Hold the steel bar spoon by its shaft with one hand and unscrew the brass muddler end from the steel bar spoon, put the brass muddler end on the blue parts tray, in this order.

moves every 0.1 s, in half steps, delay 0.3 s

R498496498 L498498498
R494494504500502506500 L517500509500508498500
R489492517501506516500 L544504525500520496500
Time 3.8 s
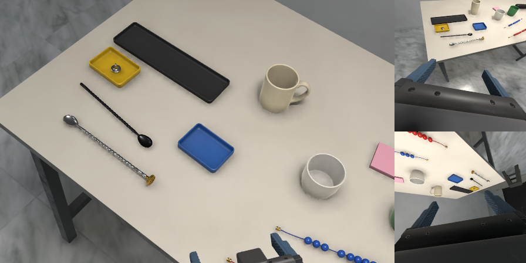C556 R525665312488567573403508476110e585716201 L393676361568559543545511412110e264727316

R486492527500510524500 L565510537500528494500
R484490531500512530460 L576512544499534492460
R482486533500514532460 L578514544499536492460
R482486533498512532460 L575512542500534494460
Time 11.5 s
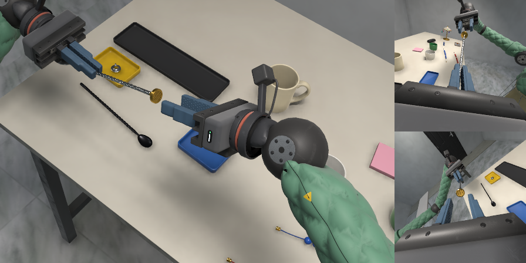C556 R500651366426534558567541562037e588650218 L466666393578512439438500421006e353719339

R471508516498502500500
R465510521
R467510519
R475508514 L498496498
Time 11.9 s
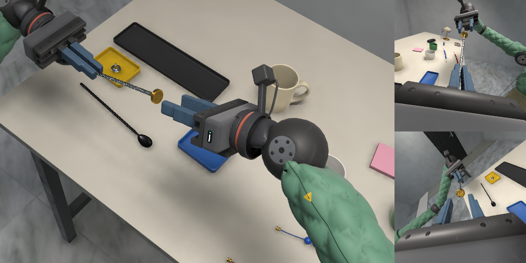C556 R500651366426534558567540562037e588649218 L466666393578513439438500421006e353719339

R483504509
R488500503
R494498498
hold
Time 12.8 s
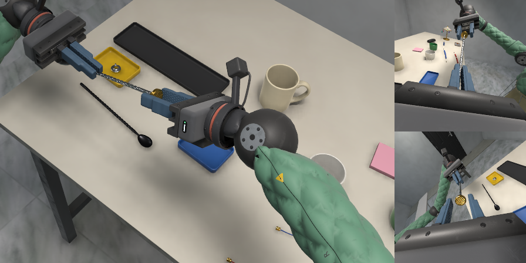C556 R492655372426535558567541561037e585640225 L466666393578513439438500421006e353719339

L496488498
L494484498
L494486498
L496490498
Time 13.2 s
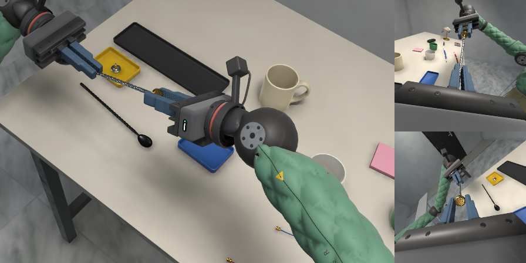C556 R492655372426535558567541561024e585640225 L466666393578513439438500421006e353719339

hold
hold
R500500498534486471500e503520514
R500500496568470445500
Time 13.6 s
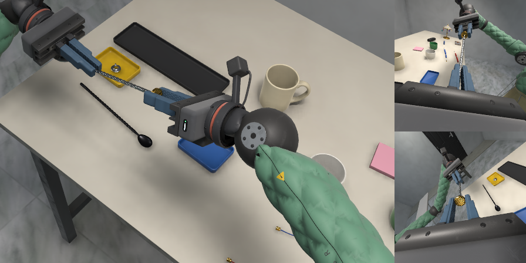C556 R492654372426534558567542562024e585640225 L466665393578515439438500421006e353717340

R500500496581464434500
R498498496581464436500
R498498496581462436500e503530518
R498500496581460434500
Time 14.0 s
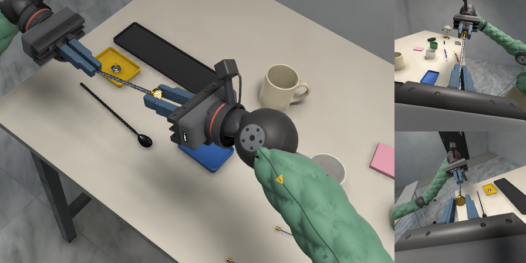C556 R492654372426534558562502578024e586644226 L466665393578515439439500421006e353717340

R498500496579460434500
R498500496583460431500
R498500494583460431500 L498494498
R498500494581460432500e501518516 L498496498
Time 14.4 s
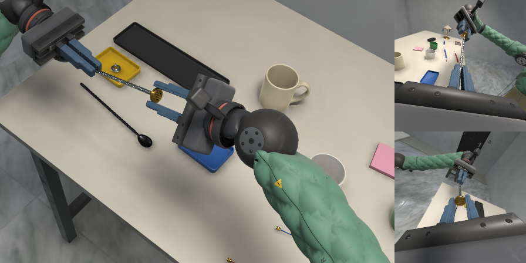C556 R492654372426533559525433570024e587650227 L466665393578515439439500421006e353717340

R498500496581462432500 L498498498
R498502496581462434500
R498500496581460434500 L498498498
R498498496583460431500 L498498498
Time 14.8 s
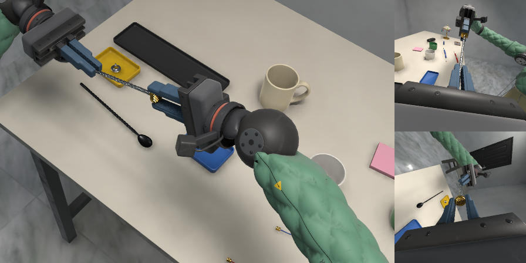C556 R492654372426533559477406524024e588654228 L466665393578514439438500421006e353718340

R496498496583462431500
R496498496581462436500e499514514
R498496496583460435500 L496494498
R498498496581462436500
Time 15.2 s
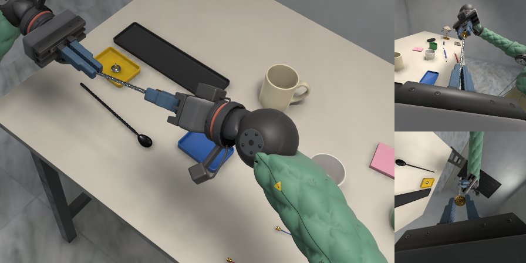C556 R492655372426534558435441452024e588656228 L466666393578513439438500421006e353718340

R498496496581462434500 L496496500
R498496496581462434500
R498496496579462436500
R498496496579460436500e499510514
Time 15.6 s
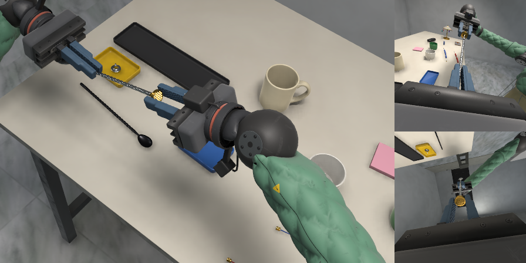C556 R492655372427534559443515420024e588659229 L466666393578514439438500421006e353719340

R498498496579460434500
R500498496581462434500 L494496500
R500496496577464436500
R500496496575464438500
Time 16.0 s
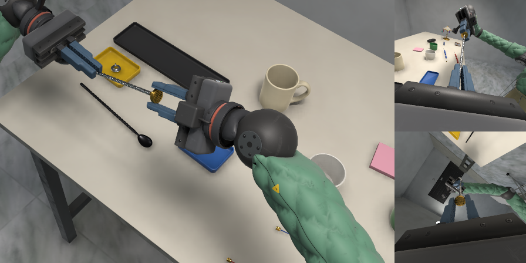C556 R492655372426534559488578439024e588660229 L466666393578513439439500421006e353719339

R500498496575464438500
R500496496577464438500
R500496496553476456500
R500496496521490480500
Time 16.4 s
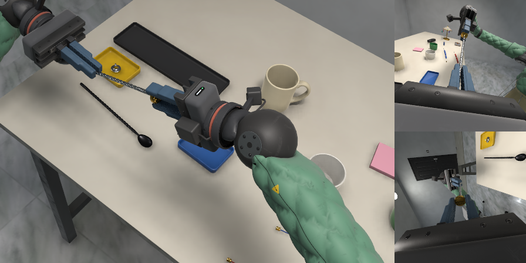C556 R492655372426533558539592496024e588662230 L466667393578513439439500421006e353719339

hold
hold
R500496496500500500513
hold
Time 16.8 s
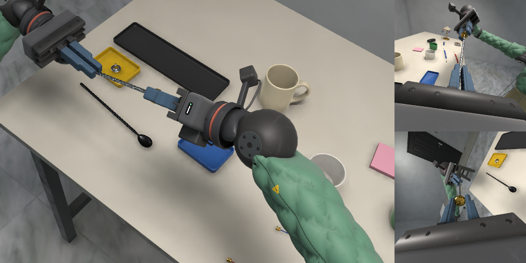C556 R492655372426534558558575530024e588662230 L466666393578513439438500421006e353719339

hold
hold
R498496498496502500500
R498496498471514520500
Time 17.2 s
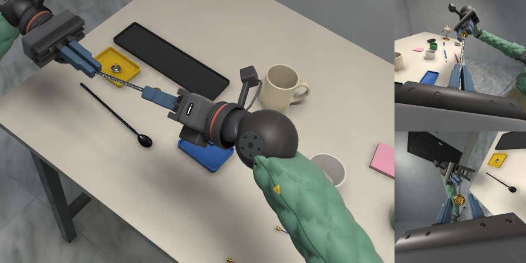C556 R492655372426534558558575530037e589662230 L465666393578513439438500421006e353719339

R498496498439528547500 L500496496
R496496498423536562500 L500494494
R496496498419538564500 L502494494
R498496496419538564500
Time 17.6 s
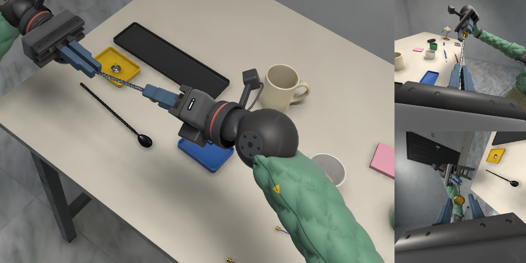C556 R492655372426535558551585515037e589662230 L465666393578512439438500421006e353719339

R498496496419538564500e498494506
R498496498419538564500
R496496498419538564500
R496494498419538564500
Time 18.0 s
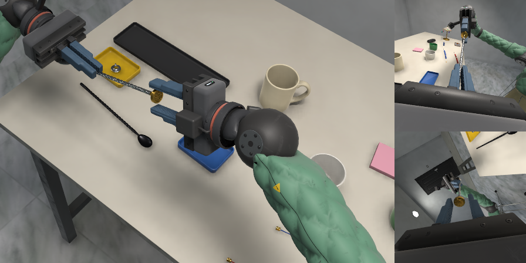C556 R492655372426534558502587451037e588660229 L466666393578513439438500421006e353719339

R498496496421538562500e498494506
R498496496419538564500
R498498496417538567500
R498496498419538562500
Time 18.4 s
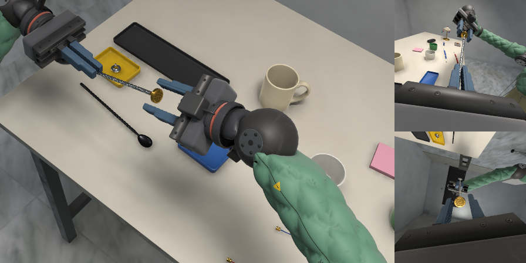C556 R492655372426534558452534419037e588658229 L466666393578513439438500421006e353719339

R498496498419538562500
R496494496421538564500e497492508
R498496496419538564500
R500498498419538564500
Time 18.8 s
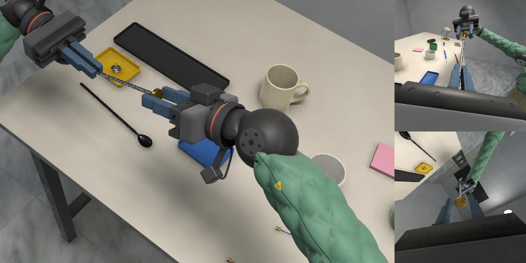C556 R492655372426535558433458440037e588656228 L466666393578513439438500421006e353719339

R498494498421538562500
R496496496421538562500
R496496496421536562500
R498496496419538564500e494480506
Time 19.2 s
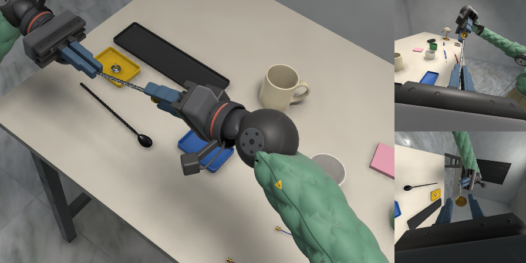C556 R492655372426534558453412491037e588653228 L466666393578513439438500421006e353719339

R498496498417538565500
R498496498419538562500
R498494496421536562500
R498496494419538564500e492468503
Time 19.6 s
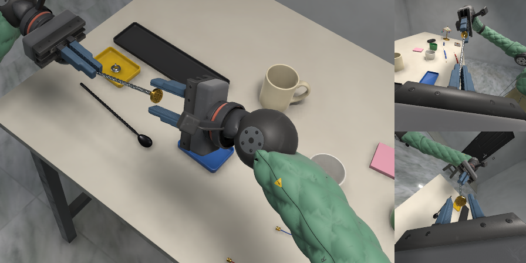C556 R492655372426534558511421560037e587649226 L466666393578513439438500421006e353719339

R498498496419538564500
R498496498419538564500
R498496498421536562500
R498496496447524540500e489468509
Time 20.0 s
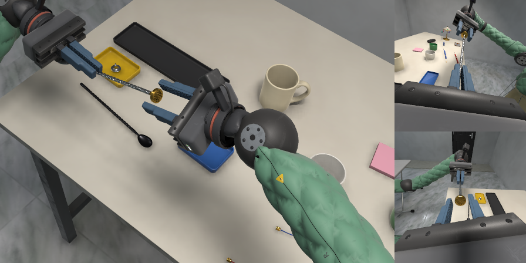C556 R492655372426534558556482581037e586642225 L466666393578513439438500421006e353719339

R498496496479510516500
hold
R498496496500500500500
hold
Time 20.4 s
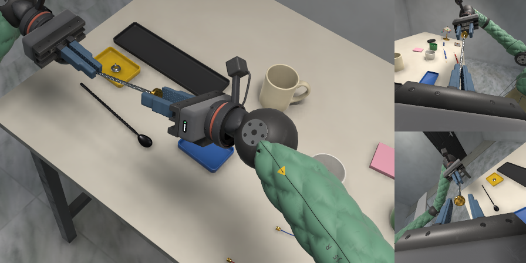C556 R492655372426534558568541561037e583632224 L466666393578512439438500421006e353719339

hold
hold
hold
R496496498
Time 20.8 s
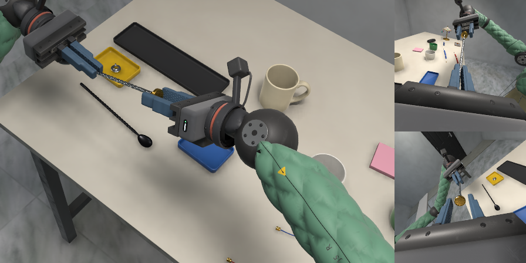C556 R492655372426534558568542561037e583631223 L466666393578513439438500421006e353719339

L496496496
hold
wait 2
R498496496500500500463
hold
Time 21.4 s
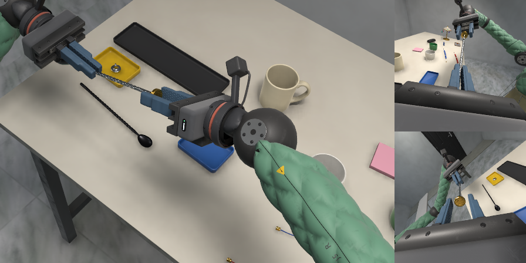C556 R492655372426534558567542561037e583631224 L466666393578513439438500421006e353719339

L498496498
hold
R498496496513494489500
R498496496545480464500
R500496496570468445500
